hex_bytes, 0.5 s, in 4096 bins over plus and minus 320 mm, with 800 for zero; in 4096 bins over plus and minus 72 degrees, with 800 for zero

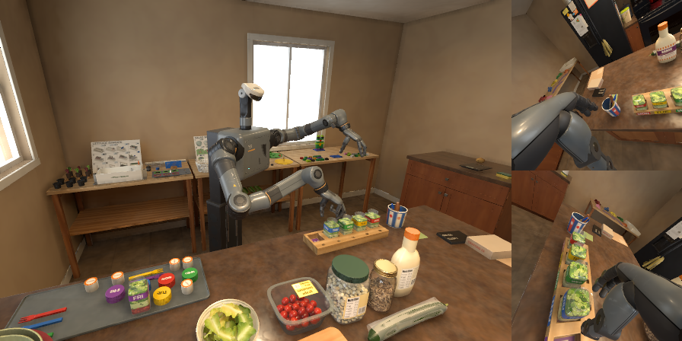R 355 554 1017, -2 100 1, 99 2 -17, 51, tips 17 10 124, 26 78 125, 6 77 125, -14 43 57. L 547 343 1355, 0 100 -1, -81 1 58, 96, tips 17 13 122, 29 -106 123, 6 -107 125, -18 -107 121. Base. Camera 701, 0 32 95, 100 -1 0

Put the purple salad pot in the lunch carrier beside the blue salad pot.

5565B97E77F08089264958007F580080082380080081F8008027F6828800800800800800800000800800800800800800800800800800800800800800800
